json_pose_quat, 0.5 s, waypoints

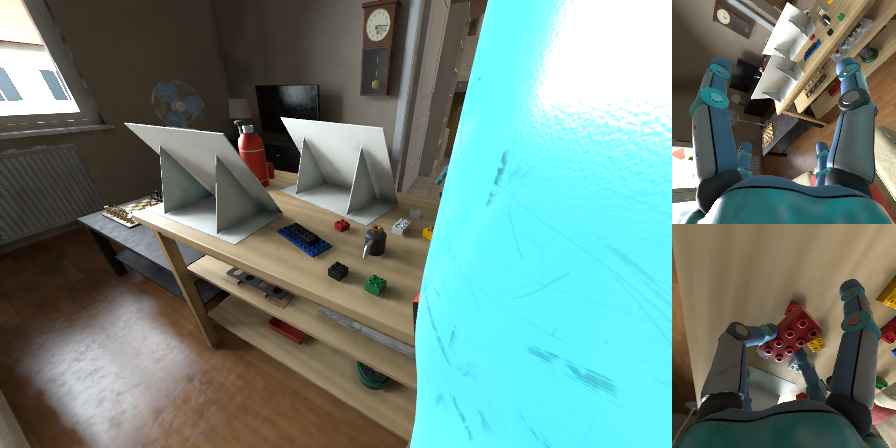R 109 -748 115, -1 -1 -100, 39 92 -1, 25, tips 0 -18 122, 75 0 122, 0 21 123, -76 0 122. L 420 310 407, 13 -96 -26, -96 -7 -26, 126, tips 0 73 123, 73 0 123, 0 -73 123, -73 0 123. Base. Head -60 30. Camera 121 -78 339, 44 -75 -50, -86 -51 0
{"right": {"position": [0.109, -0.748, 0.115], "rotation": [0.002, -0.197, -0.980, 0.003], "gripper": 0.025, "thumb": [0.000, -0.018, 0.122], "index": [0.075, 0.000, 0.122], "middle": [0.000, 0.021, 0.123], "ring": [-0.076, 0.000, 0.122]}, "left": {"position": [0.420, 0.310, 0.407], "rotation": [0.335, 0.523, -0.596, 0.509], "gripper": 0.126, "thumb": [0.000, 0.073, 0.123], "index": [0.073, 0.000, 0.123], "middle": [0.000, -0.073, 0.123], "ring": [-0.073, 0.000, 0.123]}, "base": [0.000, 0.000, 0.000], "head": [-1.041, 0.528]}

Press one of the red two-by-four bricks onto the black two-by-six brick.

{"right": {"position": [0.259, -0.611, 0.113], "rotation": [-0.001, -0.174, -0.985, -0.001], "gripper": 0.011, "thumb": [0.000, 0.006, 0.106], "index": [0.076, 0.000, 0.122], "middle": [0.000, -0.015, 0.097]}, "head": [-1.040, 0.528]}
